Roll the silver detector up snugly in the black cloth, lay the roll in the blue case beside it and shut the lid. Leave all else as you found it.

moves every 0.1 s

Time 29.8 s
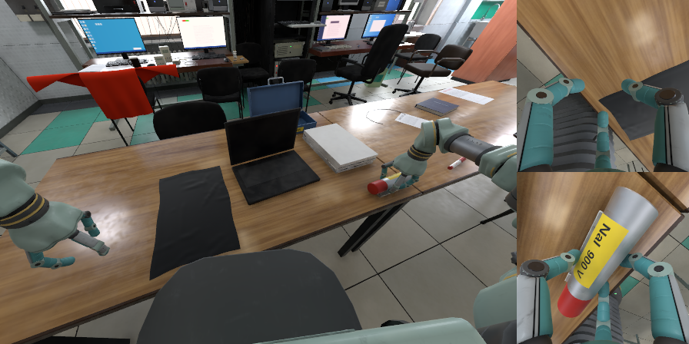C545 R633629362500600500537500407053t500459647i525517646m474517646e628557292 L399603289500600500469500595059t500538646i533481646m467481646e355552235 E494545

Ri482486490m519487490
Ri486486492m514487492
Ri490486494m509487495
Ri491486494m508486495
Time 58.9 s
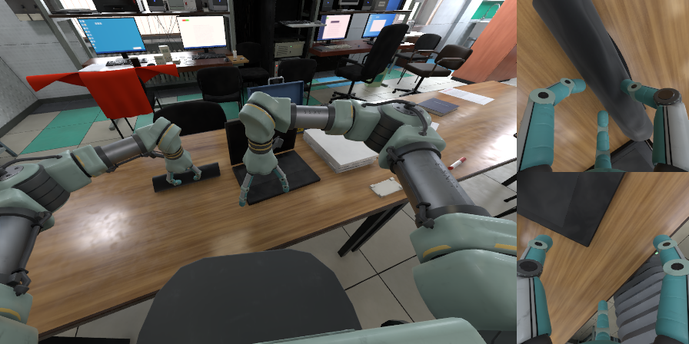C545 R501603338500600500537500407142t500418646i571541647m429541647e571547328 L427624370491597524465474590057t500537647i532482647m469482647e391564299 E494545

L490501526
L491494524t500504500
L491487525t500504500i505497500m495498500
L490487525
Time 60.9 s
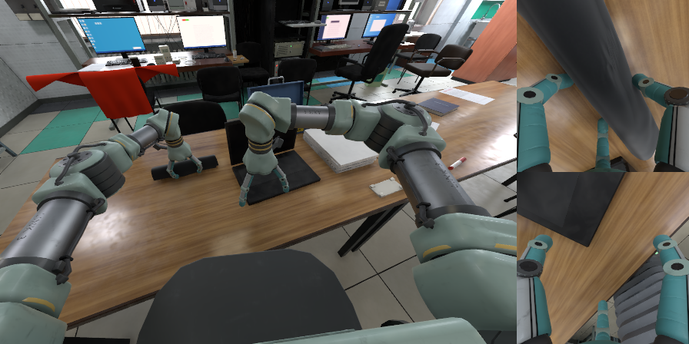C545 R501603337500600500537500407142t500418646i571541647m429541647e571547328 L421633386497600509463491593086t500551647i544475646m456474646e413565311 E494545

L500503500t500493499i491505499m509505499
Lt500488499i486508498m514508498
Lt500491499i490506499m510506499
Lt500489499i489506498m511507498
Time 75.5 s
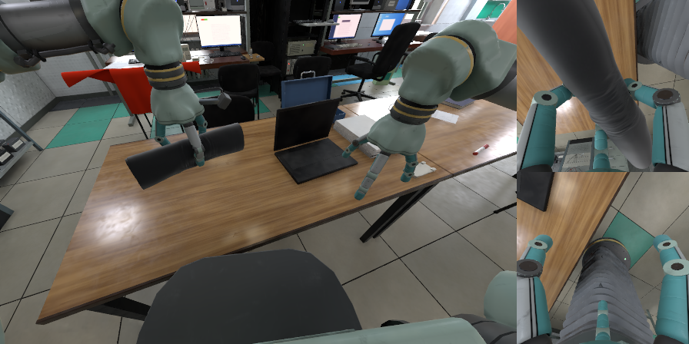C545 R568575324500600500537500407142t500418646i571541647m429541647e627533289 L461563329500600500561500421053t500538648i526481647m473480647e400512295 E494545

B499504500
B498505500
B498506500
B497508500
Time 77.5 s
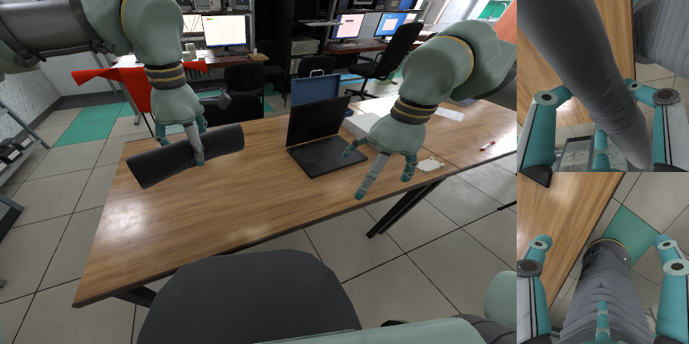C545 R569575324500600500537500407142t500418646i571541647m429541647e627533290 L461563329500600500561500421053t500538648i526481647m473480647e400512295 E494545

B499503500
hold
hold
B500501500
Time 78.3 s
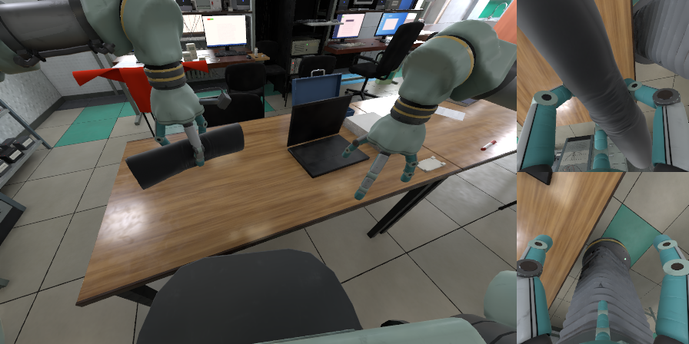C545 R568575324500600500537500407142t500418646i571541647m429541647e627533289 L461563329500600500561500421053t500538648i526481647m473480647e400512295 E494545

B497507500
B497508500
B496509500
B496509500
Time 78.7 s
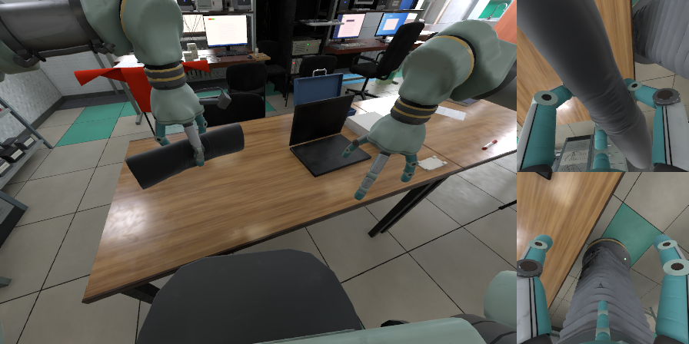C545 R568575323500600500537500407142t500418646i571541647m429541647e627533289 L461563329500600500561500421053t500538648i526481647m473480647e400512295 E494545

B496510500
B496510500
B496510500
B496510500
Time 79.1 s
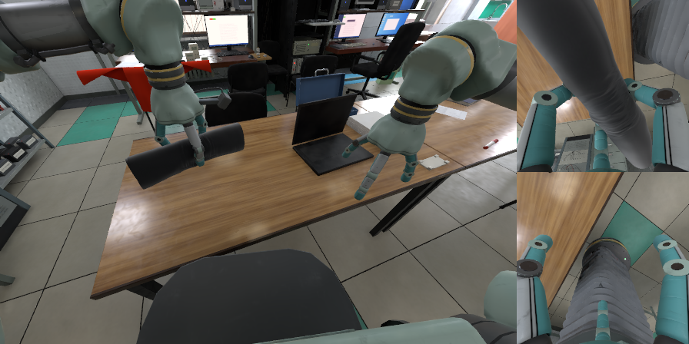C545 R569575324500600500537500407142t500418646i571541647m429541647e627533289 L461563329500600500561500421053t500538648i526481647m473480647e400512295 E494545

B496511500
B496510500
B497510500
B497509500
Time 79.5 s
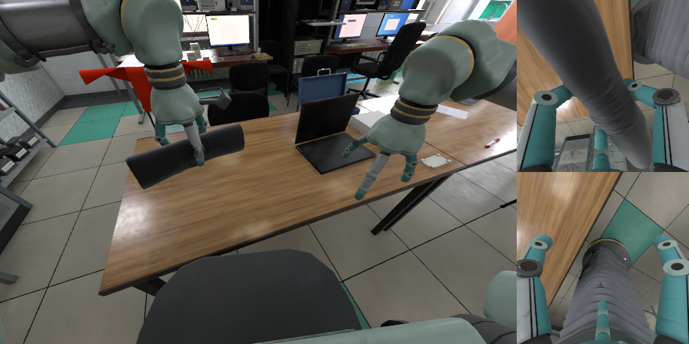C545 R569575324500600500537500407142t500418646i571541647m429541647e628533290 L461563329500600500561500421053t500538648i526481647m473480647e401512295 E494545

B497509500
B497507500
B497506500
B498505500
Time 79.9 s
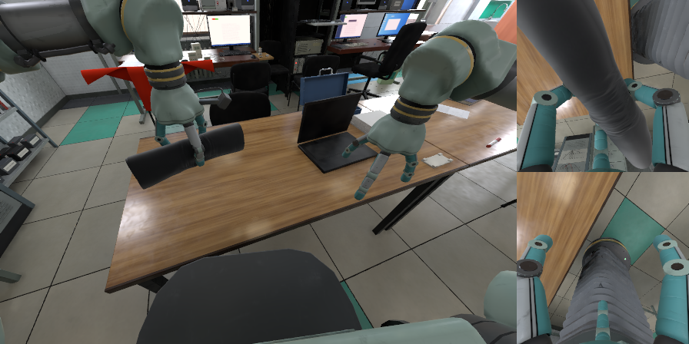C545 R569575324500600500537500407142t500418646i571541647m429541647e628533289 L461563329500600500561500421053t500538648i526481647m473480647e401512295 E494545

B498504501
B499503500
hold
B500501500
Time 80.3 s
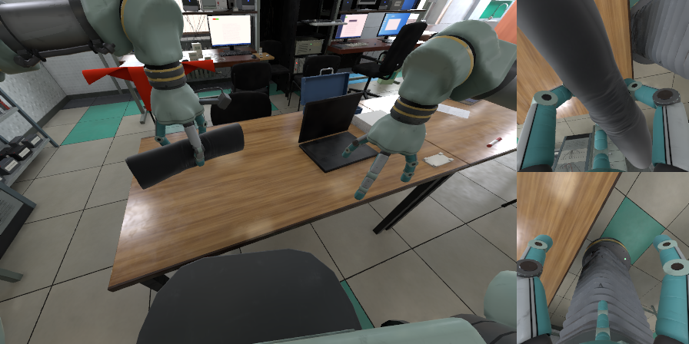C545 R569575324500600500537500407142t500418646i571541647m429541647e628533290 L461563329500600500561500421053t500538648i526481647m473480647e400512295 E494545

B500501501
B499502500
B499504500
B498505500
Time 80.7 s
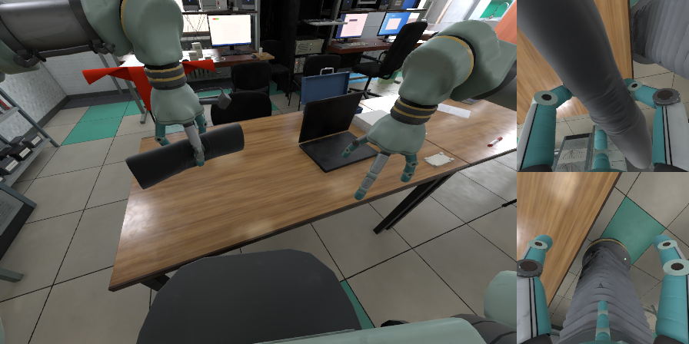C545 R568575323500600500537500407142t500418646i571541647m429541647e627533289 L461563329500600500561500421053t500538648i526481647m473480647e400512295 E494545

B498506500
B497507500
B497508500
B496508500
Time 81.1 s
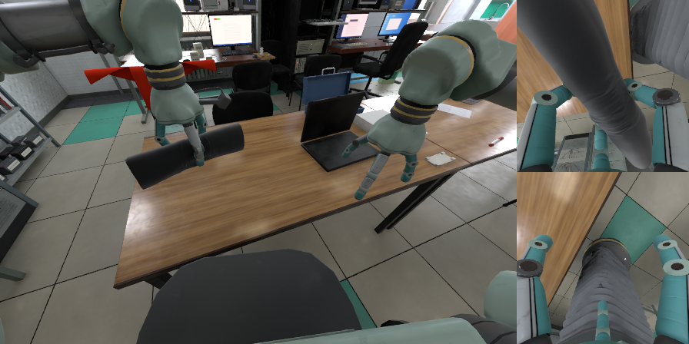C545 R568575323500600500537500407142t500418646i571541647m429541647e627533289 L461563329500600500561500421053t500538648i526481647m473480647e400512295 E494545

B496509500
B496510500
B497510500
B496510500
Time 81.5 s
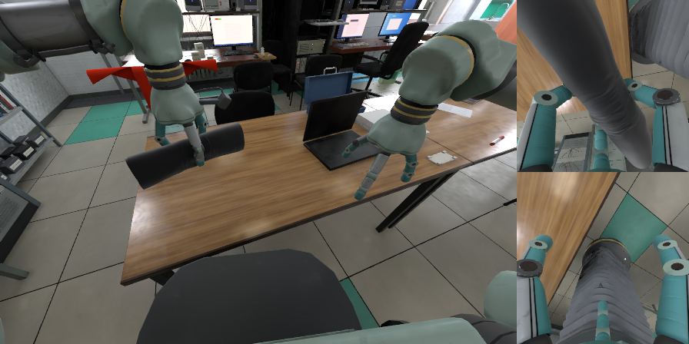C545 R569575324500600500537500407142t500418646i571541647m429541647e627533290 L461563329500600500561500421053t500538648i526481647m473480647e400512295 E494545

B496510500
B496510500
B496510500
B496510500
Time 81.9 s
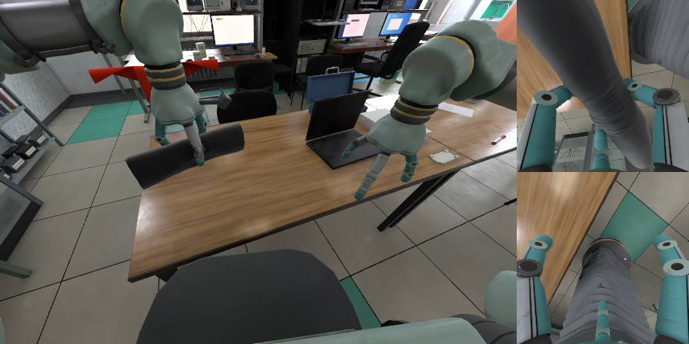C545 R569575324500600500537500407142t500418646i571541647m429541647e627533289 L461563329500600500561500421053t500538648i526481647m473480647e400512295 E494545

B497509500
B497509500
B497508500
B497507500
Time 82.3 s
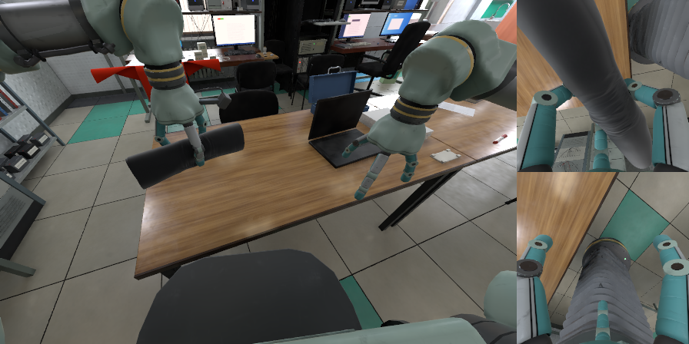C545 R569575324500600500537500407142t500418646i571541647m429541647e627533289 L461563329500600500561500421053t500538648i526481647m473480647e400512295 E494545

B498505500
B498504500
B499503500
hold
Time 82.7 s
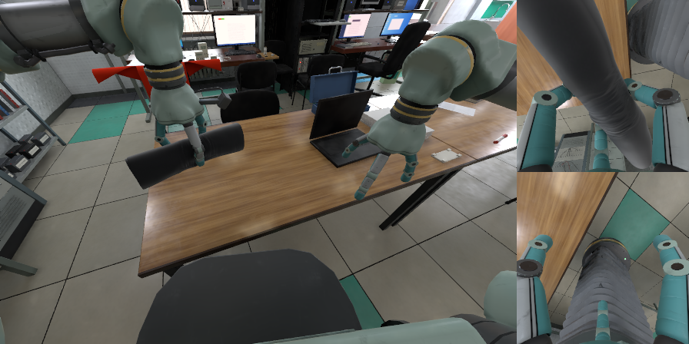C545 R569575324500600500537500407142t500418646i571541647m429541647e627533290 L461563329500600500561500421053t500538648i526481647m473480647e400512295 E494545

B500501500
B499501500
B499502500
B499503500
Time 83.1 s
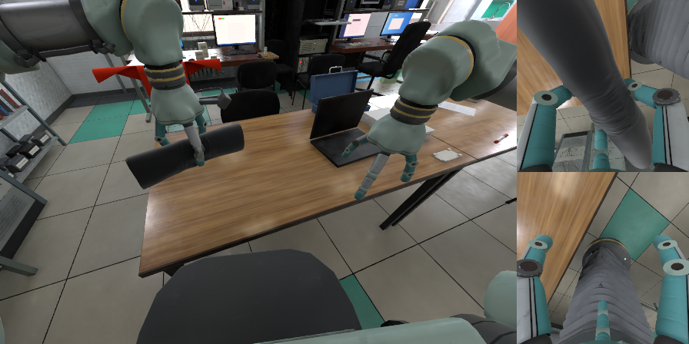C545 R568575324500600500537500407142t500418646i571541647m429541647e627533289 L461563329500600500561500421053t500538648i526481647m473480647e400512295 E494545

B498505500
B498506500
B498507500
B497507500
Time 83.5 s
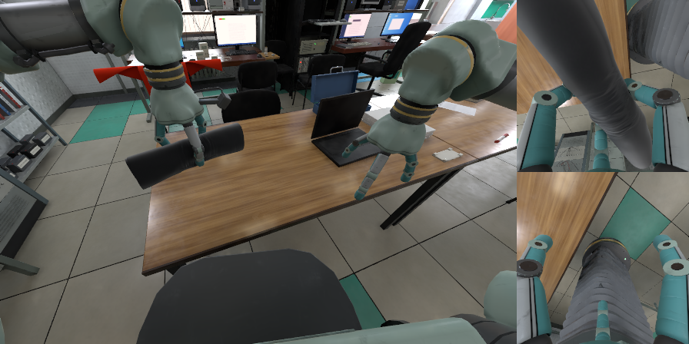C545 R568575324500600500537500407142t500418646i571541647m429541647e627533289 L461563329500600500561500421053t500538648i526481647m473480647e400512295 E494545

B496508500
B496509500
B497510500
B496510500
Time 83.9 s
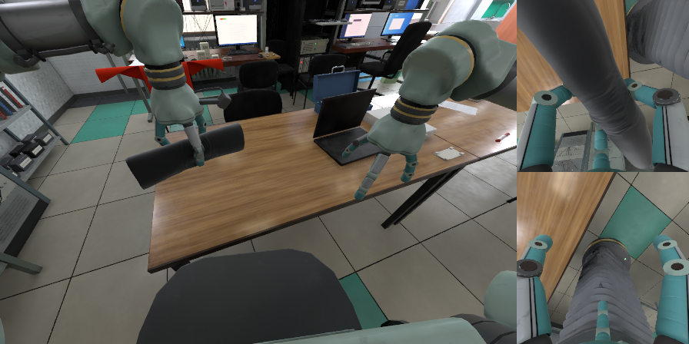C545 R568575324500600500537500407142t500418646i571541647m429541647e627533290 L461562329500600500561500421053t500538648i526481647m473480647e400512295 E494545

B496510501
B496510501
B496510500
B496510500
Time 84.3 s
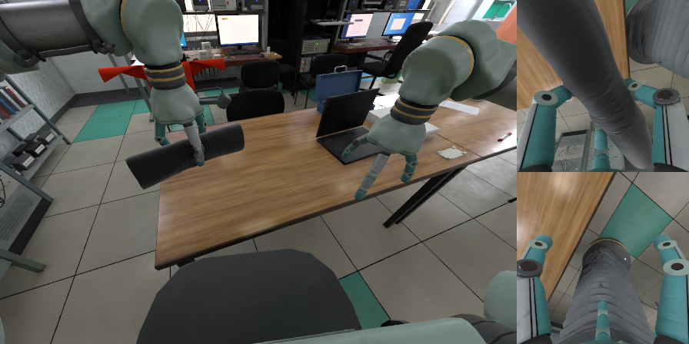C545 R569575324500600500537500407142t500418646i571541647m429541647e627533289 L461563329500600500561500421053t500538648i526481647m473480647e400512295 E494545

B496510500
B497510500
B497509500
B497508500
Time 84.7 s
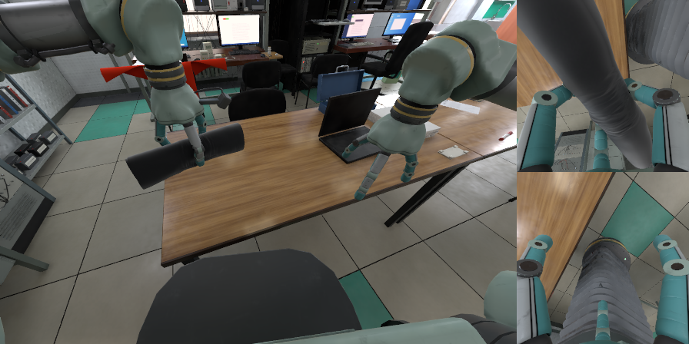C545 R569575324500600500537500407142t500418646i571541647m429541647e627533290 L461563329500600500561500421053t500538648i526481647m473480647e400512295 E494545

B497506500
B498505500
B498505500
hold
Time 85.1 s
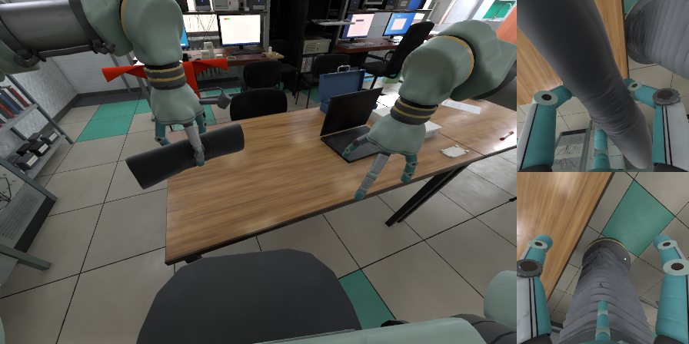C545 R568575324500600500537500407142t500418646i571541647m429541647e627533290 L461563329500600500561500421053t500538648i526481647m473480647e400512295 E494545

B499502500
hold
B500501500
B499502500
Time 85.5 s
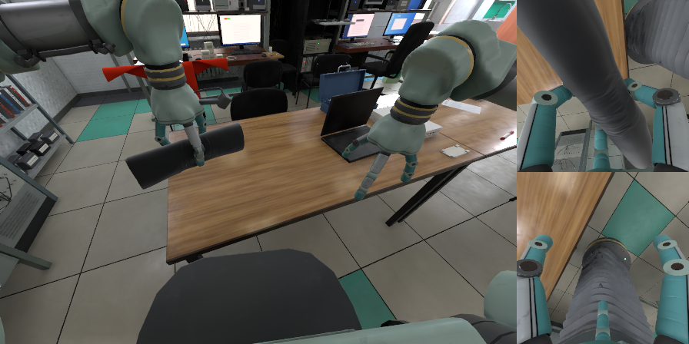C545 R569575324500600500537500407142t500418646i571541647m429541647e627533289 L461563329500600500561500421053t500538648i526481647m473480647e400512295 E494545

B499503500
B498504500
B498505500
B497507500
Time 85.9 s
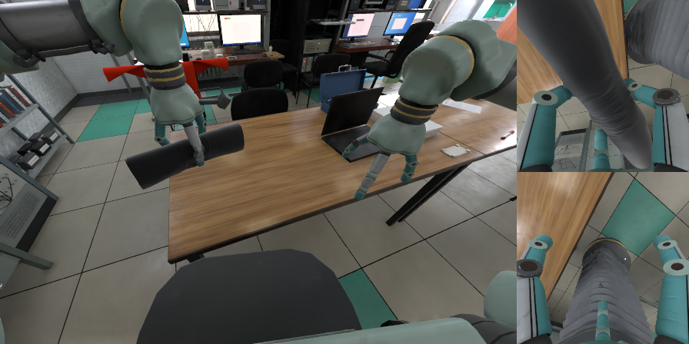C545 R568575323500600500537500407142t500418646i571541647m429541647e627533289 L461563329500600500561500421053t500538648i526481647m473480647e400512295 E494545

B497508500
B497509500
B497509500
B496509500
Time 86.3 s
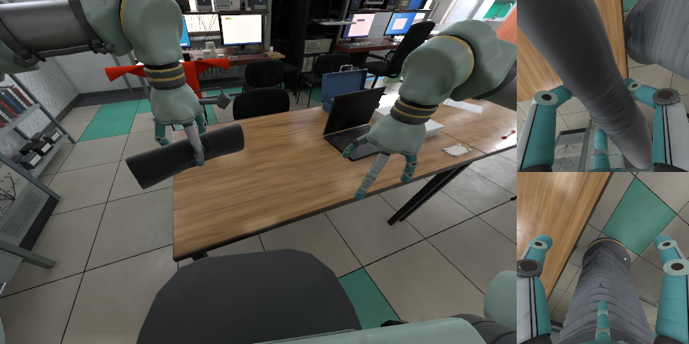C545 R568575324500600500537500407142t500418646i571541647m429541647e627533289 L461563329500600500561500421053t500538648i526481647m473480647e400512295 E494545

B496510500
B496510500
B496510500
B496510500
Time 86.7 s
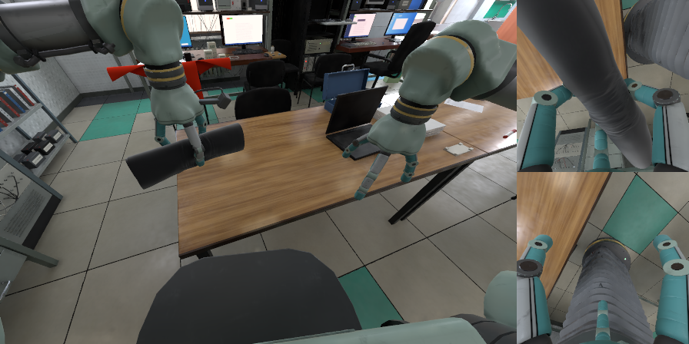C545 R569575324500600500537500407142t500418646i571541647m429541647e627533289 L461563329500600500561500421053t500538648i526481647m473480647e400512295 E494545

B496511500
B496510500
B497509500
B497508500
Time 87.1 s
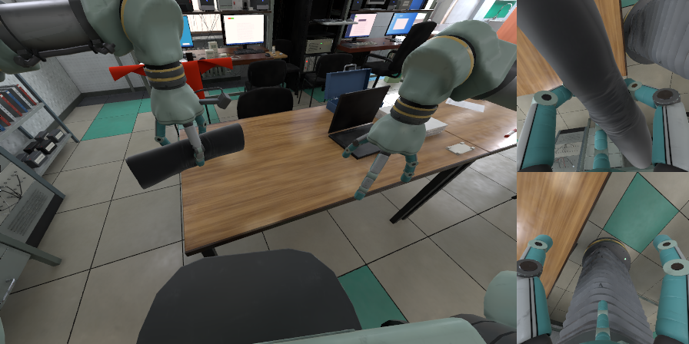C545 R569575324500600500537500407142t500418646i571541647m429541647e627533289 L461563329500600500561500421053t500538648i526481647m473480647e400512295 E494545

B497508500
B497507500
B498506500
B498505500
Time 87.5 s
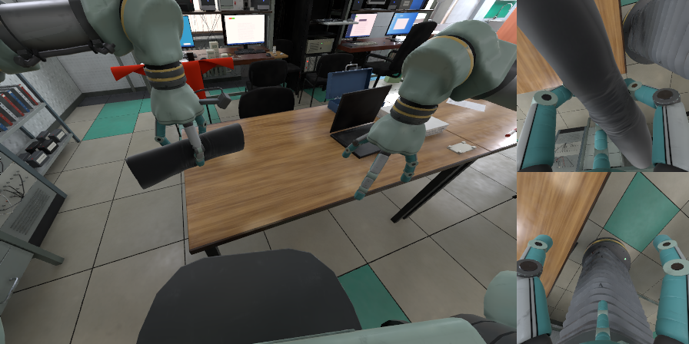C545 R569575324500600500537500407142t500418646i571541647m429541647e627533289 L461563329500600500561500421053t500538648i526481647m473480647e400512295 E494545

hold
B499502500
hold
B499502500
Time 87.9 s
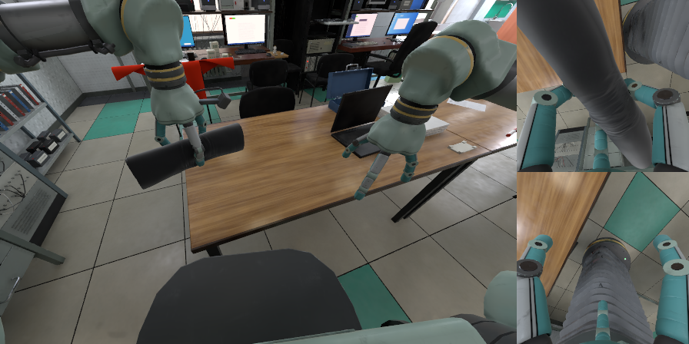C545 R569575324500600500537500407142t500418646i571541647m429541647e627533289 L461563329500600500561500421053t500538648i526481647m473480647e400512295 E494545

B499504500
B497507500
B496510500
B495513501
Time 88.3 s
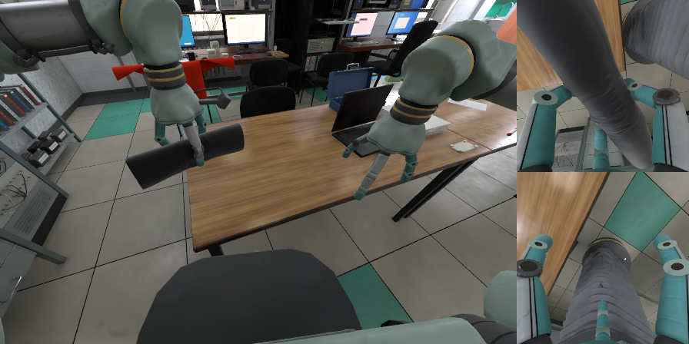C545 R568575323500600500537500407142t500418646i571541647m429541647e626533289 L461563329500600500561500421053t500538648i526481647m473480647e399512294 E494545

B495515501
B494515500
B494515500
B494515500
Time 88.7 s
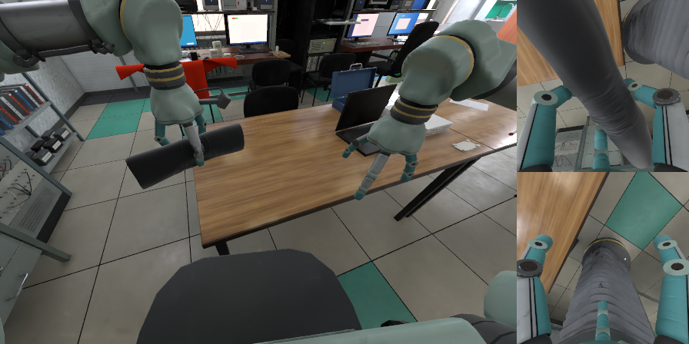C545 R569575324500600500537500407142t500418646i571541647m429541647e628533289 L461563329500600500561500421053t500538648i526481647m473480647e401512295 E494545

B494515500
B495513500
B496511500
B497508500
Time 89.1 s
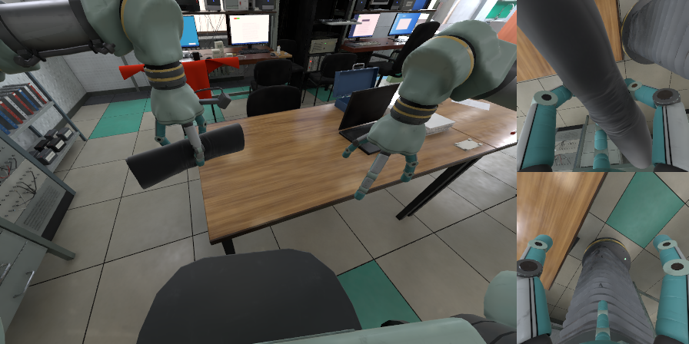C545 R569575324500600500537500407142t500418646i571541647m429541647e628533290 L461563329500600500561500421053t500538648i526481647m473480647e401512295 E494545

B498505500
hold
B500501499
B500501498
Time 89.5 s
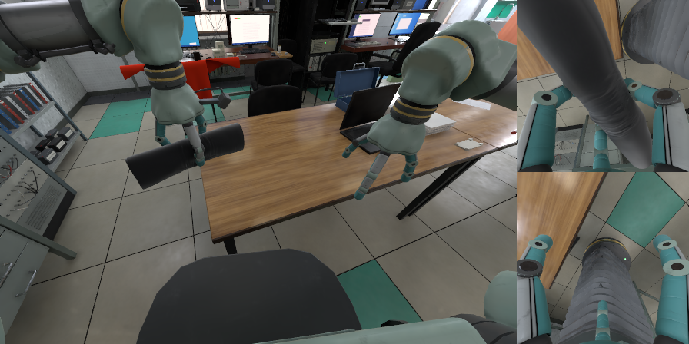C545 R569575324500600500537500407142t500418646i571541647m429541647e627533290 L461563330500600500561500421053t500538648i526481647m473480647e400512295 E494545

B500503496
B499504495
B499506493
B499506492
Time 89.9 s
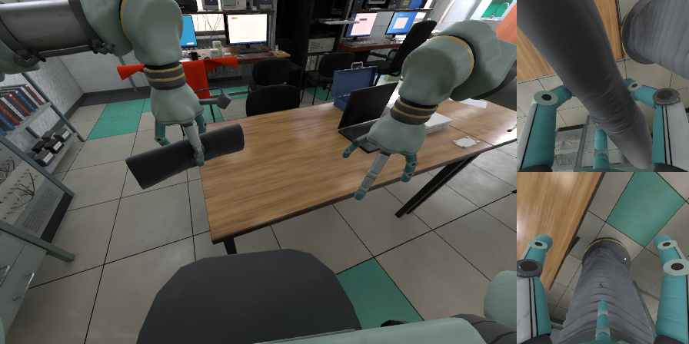C545 R568575323500600500537500407142t500418646i571541647m429541647e627533289 L461563329500600500561500421053t500538648i526481647m473480647e400512295 E494545

B499508491
B499508490
B499509489
B499509488
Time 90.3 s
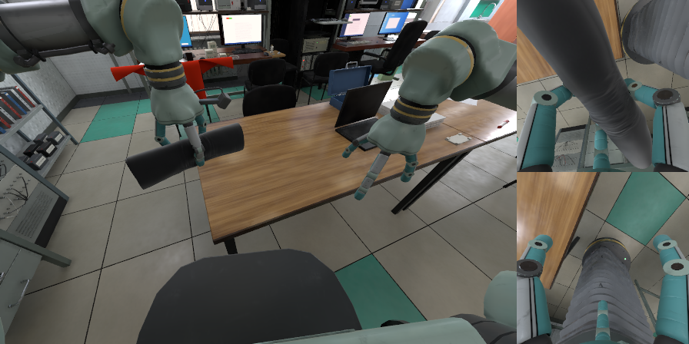C545 R569575324500600500537500407142t500418646i571541647m429541647e627533289 L461563329500600500561500421053t500538648i526481647m473480647e400512295 E494545

B498511487
B498511487
B498511486
B499511486
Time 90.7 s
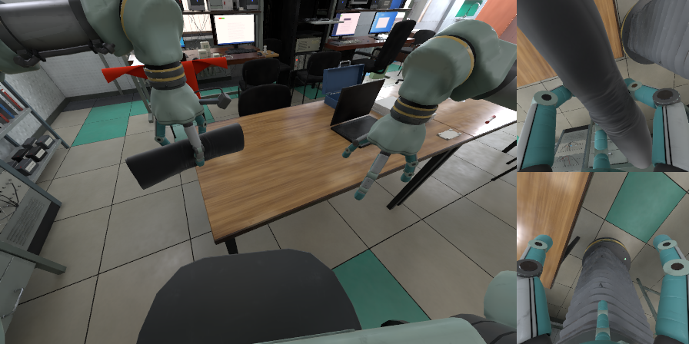C545 R569575324500600500537500407142t500418646i571541647m429541647e628533290 L461563329500600500561500421053t500538648i526481647m473480647e400512295 E494545

B499511486
B498511487
B498511487
B498511487
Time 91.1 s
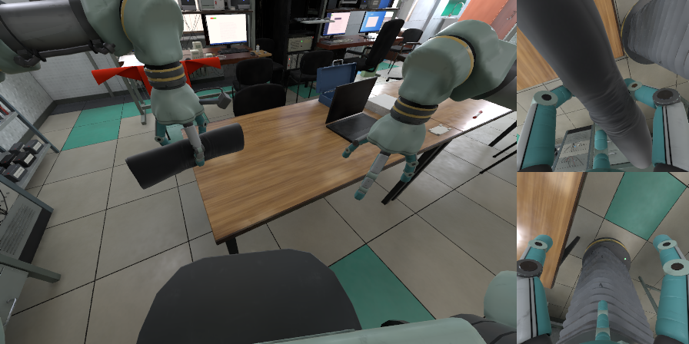C545 R569575324500600500537500407142t500418646i571541647m429541647e627533288 L461563329500600500561500421053t500538648i526481647m473480647e400512295 E494545

B499510488
B499509489
B499508490
B499507491
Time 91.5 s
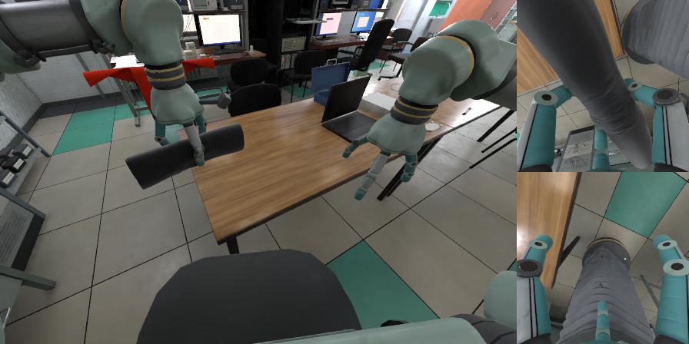C545 R569575324500600500537500407142t500418646i571541647m429541647e628533289 L461563329500600500561500421053t500538648i526481647m473480647e400512295 E494545

B499506492
B499505493
B499505495
B500504496
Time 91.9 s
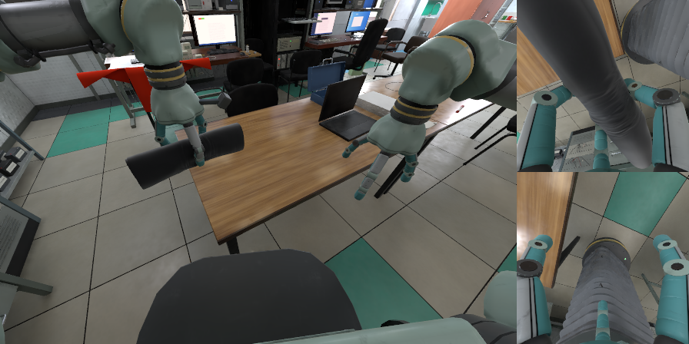C545 R569575324500600500537500407142t500418646i571541647m429541647e627533289 L461563329500600500561500421053t500538648i526481647m473480647e400512295 E494545

hold
hold
B500500499
B499502498
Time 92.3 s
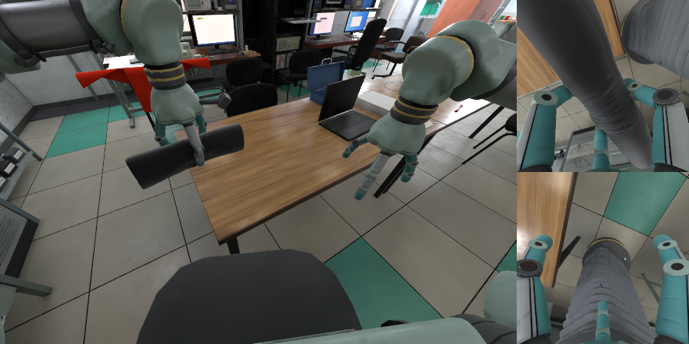C545 R569575324500600500537500407142t500418646i571541647m429541647e627533289 L461563329500600500561500421053t500538648i526481647m473480647e400512295 E494545

B499503496
B499504495
B499505493
B499507492
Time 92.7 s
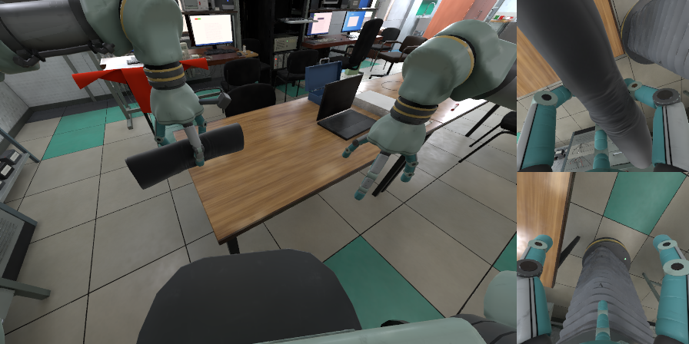C545 R568575324500600500537500407142t500418646i571541647m429541647e627533290 L461563329500600500561500421053t500538648i526481647m473480647e400512295 E494545

B499508491
B499508490
B499509489
B499510488
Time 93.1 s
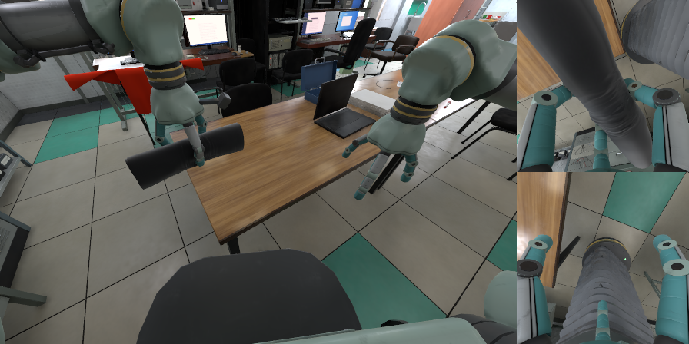C545 R569575324500600500537500407142t500418646i571541647m429541647e627533289 L461563329500600500561500421053t500538648i526481647m473480647e400512295 E494545

B499510488
B498510487
B498511487
B498511486
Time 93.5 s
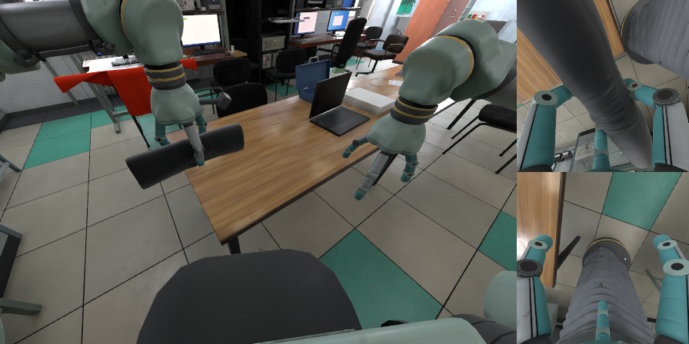C545 R569575324500600500537500407142t500418646i571541647m429541647e627533289 L461563329500600500561500421053t500538648i526481647m473480647e400512295 E494545

B499511486
B499511486
B499511487
B498511488
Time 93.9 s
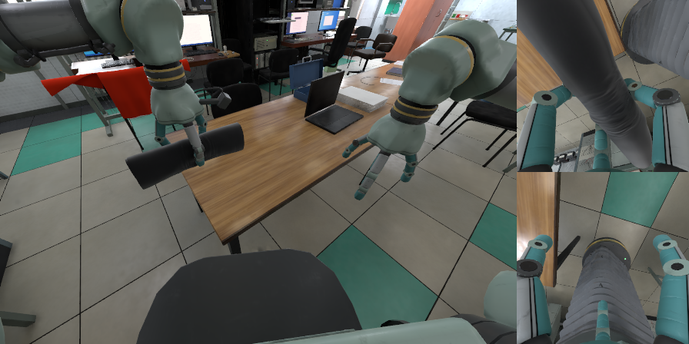C545 R569575324500600500537500407142t500418646i571541647m429541647e627533289 L461563329500600500561500421053t500538648i526481647m473480647e400512295 E494545

B498510488
B498509489
B499508490
B499508491
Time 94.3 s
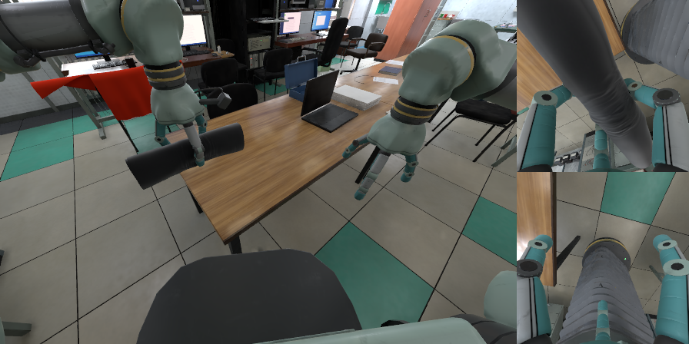C545 R569575324500600500537500407142t500418646i571541647m429541647e628533290 L461563329500600500561500421053t500538648i526481647m473480647e400512295 E494545

B499507491
B499506493
B500504494
B500503496
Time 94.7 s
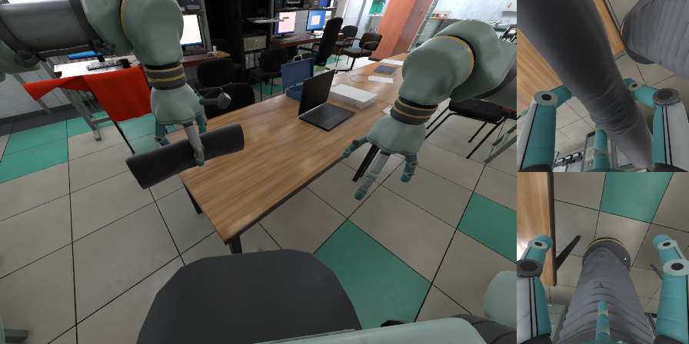C545 R569575324500600500537500407142t500418646i571541647m429541647e627533289 L461563329500600500561500421053t500538648i526481647m473480647e400512295 E494545

B500502497
hold
B500501499
B499502498
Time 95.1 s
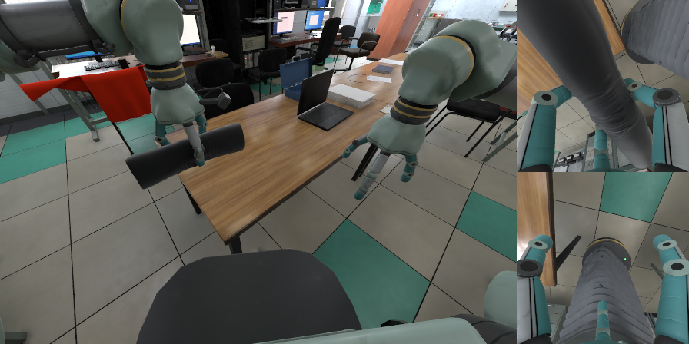C545 R569575324500600500537500407142t500418646i571541647m429541647e627533289 L461563329500600500561500421053t500538648i526481647m473480647e400512295 E494545

B499503497
B499504495
B500505494
B499506492
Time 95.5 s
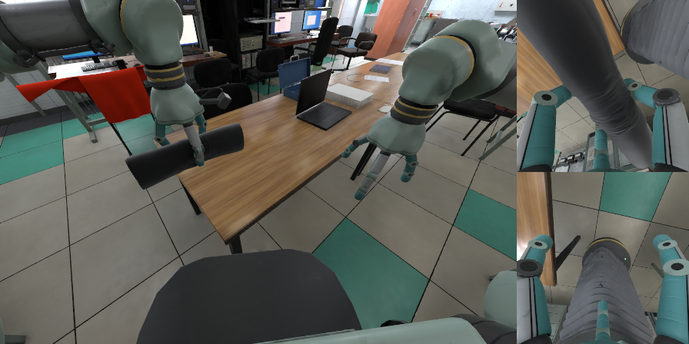C545 R568575324500600500537500407142t500418646i571541647m429541647e627533290 L461563329500600500561500421054t500538648i526481647m473480647e400512295 E494545

B499507491
B499508490
B499509489
B498510488
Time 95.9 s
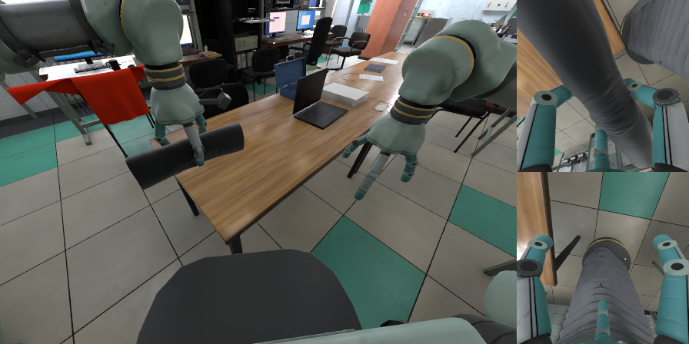C545 R568575324500600500537500407142t500418646i571541647m429541647e627533289 L461563329500600500561500421054t500538648i526481647m473480647e400512295 E494545

B498510488
B499511487
B499511487
B499511486
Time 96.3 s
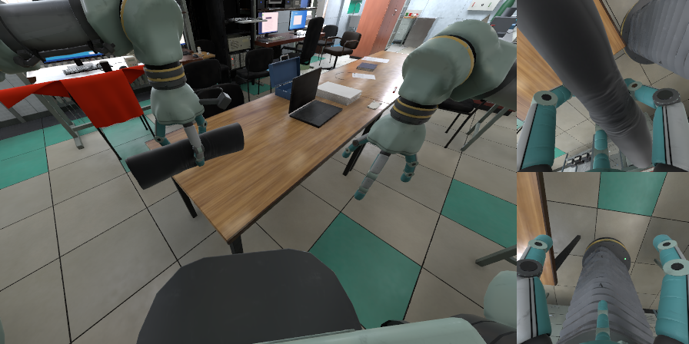C545 R568575324500600500537500407142t500418646i571541647m429541647e627533290 L461563329500600500561500421054t500538648i526481647m473480647e400512295 E494545

B498511487
B498511486
B498511487
B499510487
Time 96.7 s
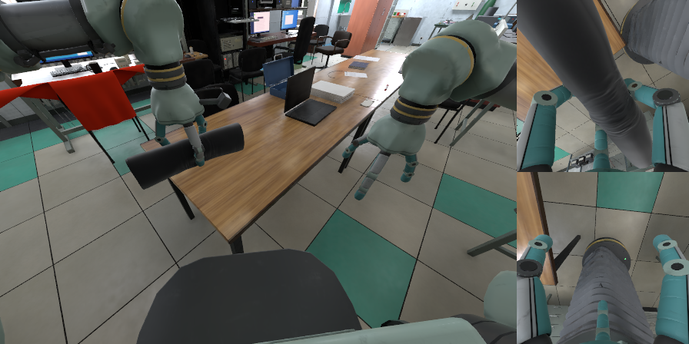C545 R569575324500600500537500407142t500418646i571541647m429541647e627533289 L461563329500600500561500421054t500538648i526481647m473480647e400512295 E494545

B499510488
B499509489
B499508490
B499507491
